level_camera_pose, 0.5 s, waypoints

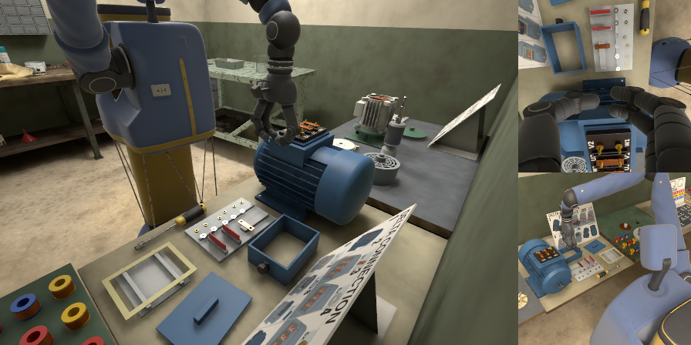R 47 279 645, -2 100 -1, -64 -1 77, 15, tips 0 -19 159, 15 18 160, -15 18 160. Camera 534, 1 51 86, 100 -2 0
R512570411498600499436499577015t500500500i500500500m500500500

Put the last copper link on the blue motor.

R499589398496600497400497504015m500499500
